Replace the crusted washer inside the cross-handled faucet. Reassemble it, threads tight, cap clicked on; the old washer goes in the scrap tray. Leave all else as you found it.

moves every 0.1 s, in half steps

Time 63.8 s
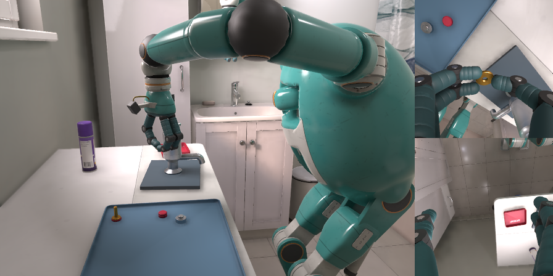C516 R520513572500600500507500400126t500425646i512574647m488574647e563486626 L471566436500600501430500571012t500518630i512490630m488487631e519497382

L493556415
L493558415
L491560416
L493560420e522520474
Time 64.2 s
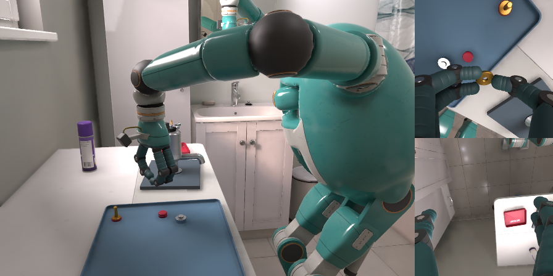C516 R520513572500600500507500400126t500425646i512574647m488574647e563486626 L470577420500600500430500572012t500518630i512490630m488487631e526503374

L495558429t500496498i500500501e521518478
L496554439e513520485
L495544453e510514491
L499542469
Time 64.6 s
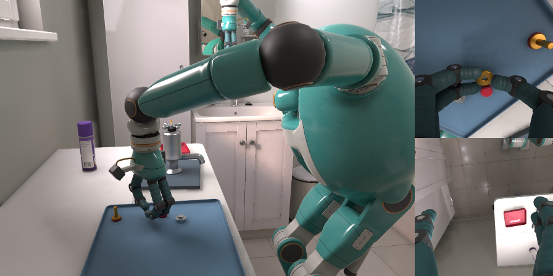C516 R520513572500600500507500400126t500425646i512574647m488574647e562486626 L469590405500600500430500572012t500518630i512489630m488487631e529507370

L497530481
L499526490500502500500m500505496
L499516496
L499510499
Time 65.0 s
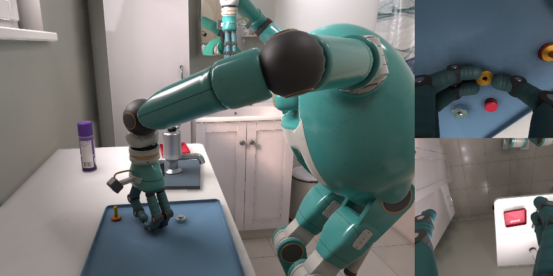C516 R520513572500600500507500400126t500425646i512574647m488574647e563486626 L468595403500600500431500572012t500518630i512489631m488487630e530509370

L500508500t500498499m500503498
Lt500499500m500501500
Lt500501500i500499499m500499500
Lt500503500i500498499m500497500
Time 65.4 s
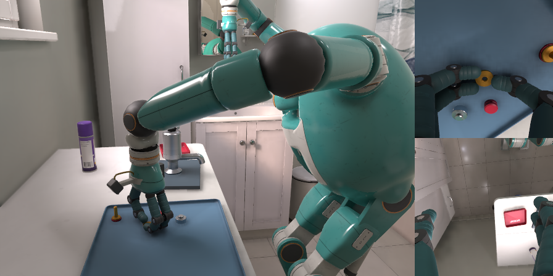C516 R520513572500600500507500400126t500425646i512574647m488574647e563486626 L468595403500600500431500572013t500518629i512488631m488487630e529510370

Lt500505500i500496499m500496500
Lt500507500i500491500m500492500
Lt500510502i500487501m500489501
Lt500509502m500489501
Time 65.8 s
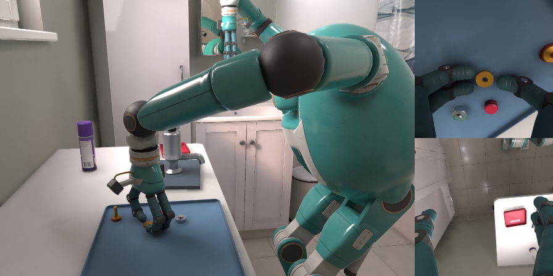C516 R520513572500600500507500400126t500425646i512574647m488574647e563486626 L468595403500600500431500572029t500525629i512479630m488479630e529510370

Lt500507502i500492501m500491501
hold
Lt500503501
hold
Lt500498500
Lt500494499i500501500m500501500
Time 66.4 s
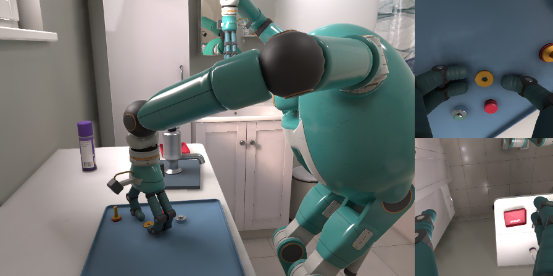C516 R520513572500600500507500400126t500425646i512574647m488574647e563486626 L468595404500600500431500572038t500529630i512475630m488473630e529510370

Lt500492498i500503499m500503499
Lt500492498i500504499m500504499
Lm500504499
L500496500
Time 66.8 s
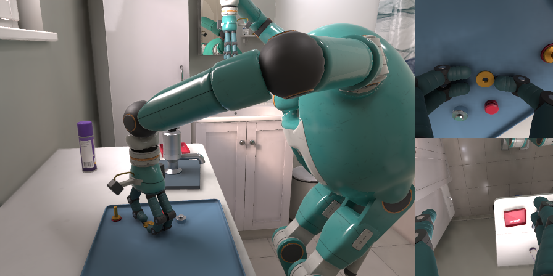C516 R520513572500600500507500400126t500425646i512574647m488574647e563486626 L469596403500600500431500572028t500521628i512477629m488476629e529510370

L500484500500504500500i500502500m500502500
L500468506500508500500
L502454517500514500500t500504501i500498501m500498501
L503444533500518500500t500510501i500493501m500494501
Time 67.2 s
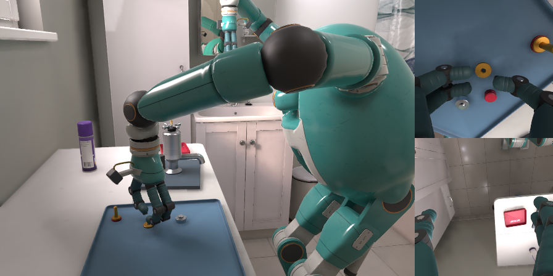C516 R520513572500600500507500400126t500425646i512574647m488574647e563486626 L469589405500600500435500576025t500520628i512479629m488477629e530507370

L503438548500518500500t500512502i500491501m500492501
L504434561500520500500
L506434573500520500500
L506436578500518500500e475470528
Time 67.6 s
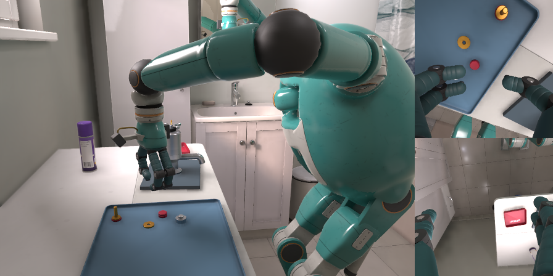C516 R520513572500600500507500400126t500425646i512574647m488574647e563486626 L470575418500600500447500585044t500531630i512471630m488470630e527502373

L506438581500518500500
L507442585501520499500
L509444587501520499500
L507446588500520500500
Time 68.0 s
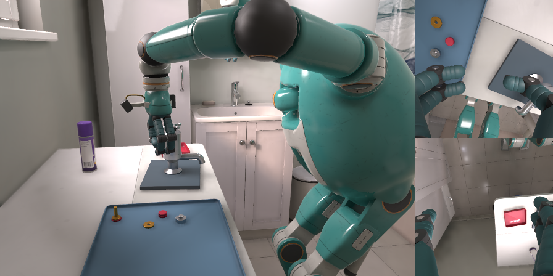C516 R520513572500600500507500400126t500425646i512574647m488574647e562486626 L471562437500600501460499592045t500532630i512470630m488470630e521496381

L506450589500518500500
L507454591500518500500
L507460591500520500500e466478563
L507468588500520500500e468478566
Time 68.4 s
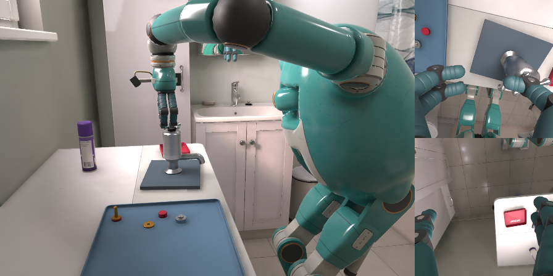C516 R520513572500600500507500400126t500425646i512574647m488574647e562486626 L473552457500600500474500597045t500532630i512470630m488470630e513492393

L507476580500518500500
L505490565500518500500
L502504550501518499500
L501514534501520499500
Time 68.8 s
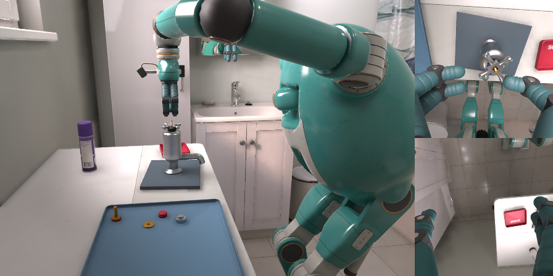C516 R520513572500600500507500400126t500425646i512574647m488574647e563486626 L474549472500600500488500599045t500532630i512470630m488470630e508490405

L501518518500520500500
L501514507501516501500
L501508501
L500502500500502500500
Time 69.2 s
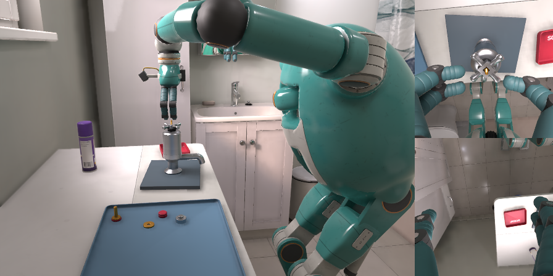C516 R520513572500600500507500400126t500425646i512574647m488574647e563486626 L474552474500600500499500600045t500532630i512470630m488470630e507492407

L499500499
hold
L500504500
L501516499500502500500
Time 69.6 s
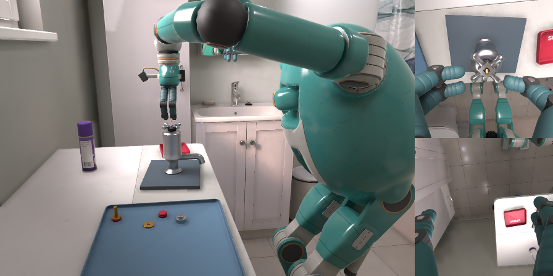C516 R520513572500600500507500400126t500425646i512574647m488574647e563486626 L474552474500600500500500600045t500532630i512470630m488470630e507493407

L501524499
L499526499
L499526501t500497499i500505500m500505500
L500520500
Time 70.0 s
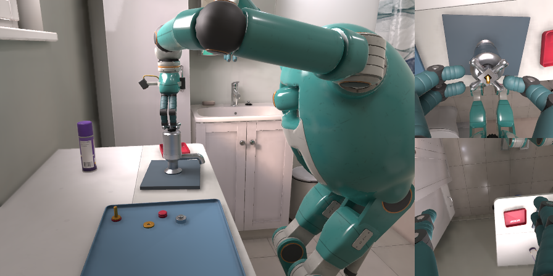C516 R520513572500600500507500400126t500425646i512574647m488574647e563486626 L474558474500600500501500600044t500532630i512471630m488471630e506495407

L500512500t500495500i500505500
Lt500495500i500505500m500505500
Li500505500m500505500
Lt500497500i500505500
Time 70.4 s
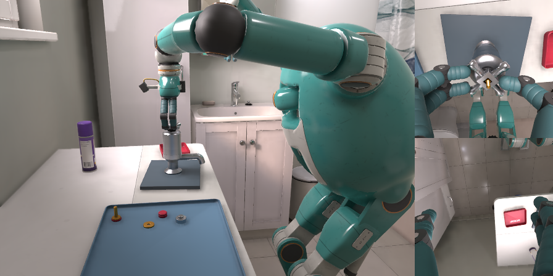C516 R520513572500600500507500400126t500425646i512574647m488574647e563486626 L474559474500600500501500600033t500527629i512477630m488476630e506496407

Lt500501500i500501500m500501500
Lt500498499i500502499m500502499
Lt500494497i500504498m500504498
Lt500492497i500505498m500505498
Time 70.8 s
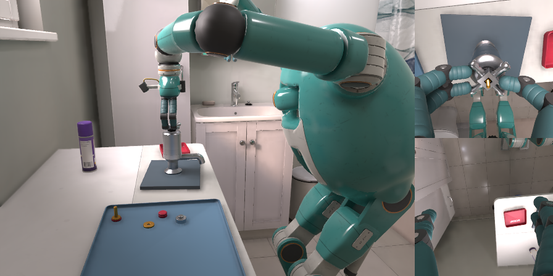C516 R520513572500600500507500400126t500425646i512574647m488574647e563486626 L474559474500600500501500600032t500526629i512478630m488477630e506496407

hold
L500494500t500492497i500507497m500508497
L500482500t500493498i500508497
L501468499
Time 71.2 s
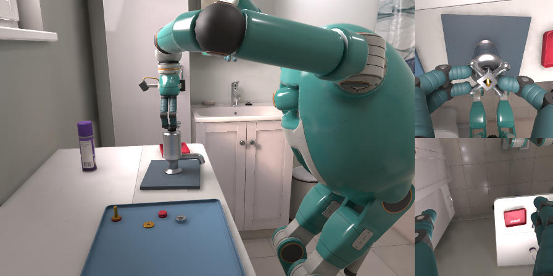C516 R520513572500600500507500400126t500425646i512574647m488574647e563486626 L474558474500600500501500600030t500525629i512478631m488477631e506495407

L502458496
L502458490
L505468479
L512484462500498500500e517486465
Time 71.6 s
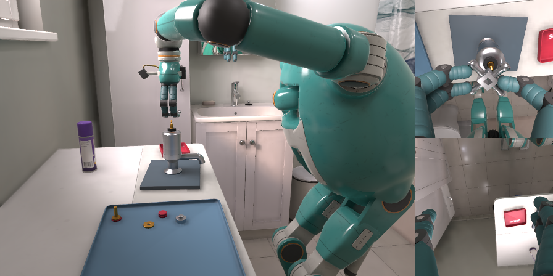C516 R520513572500600500507500400126t500425646i512574647m488574647e563486626 L474550472500600500501500600030t500525629i512478631m488478631e508492404

L517498444e527490446
L521512427500498500500
L524524416
L526534409499498499500
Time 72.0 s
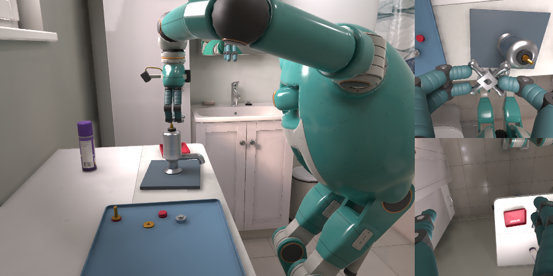C516 R520513572500600500507500400126t500425646i512574647m488574647e563486626 L479552456500600500499500600030t500525629i512478631m488478631e515492390

L526538409
L526544409500498500500
L527548411500498500500
L527550411e561510439
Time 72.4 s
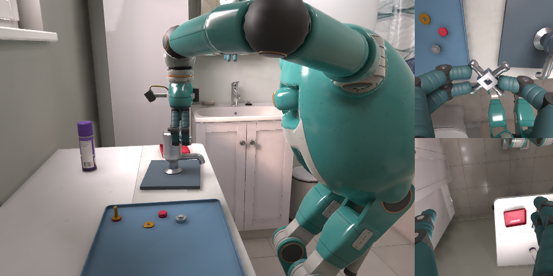C516 R520513572500600500507500400126t500425646i512574647m488574647e563486626 L485561436500600500498500600030t500525629i512478631m488478631e527496375

L526550412500498500500
L525552415
L524556416499498499500
L522558418499498499500
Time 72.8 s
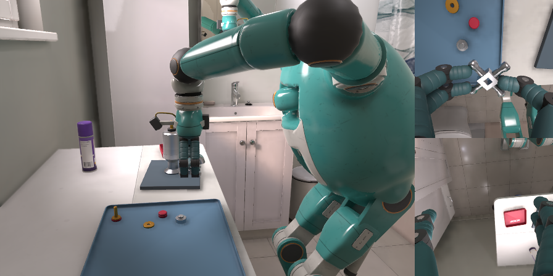C516 R520513572500600500507500400126t500425646i512574647m488574647e562486626 L490573417500600500496500600030t500525629i512478631m488478631e540499364

L522558420500498500500
L521556427
L517552439500498500500
L514546450
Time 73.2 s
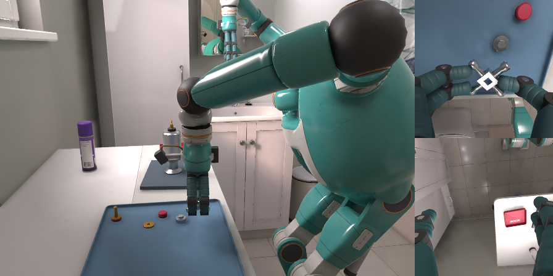C516 R520513572500600500507500400126t500425646i512574647m488574647e562486626 L495586401500600500495500600030t500525629i512478631m488478631e550501358

L510540464499498501500
L505532479499498501500
L503524489500498500500e498500504
L502518496
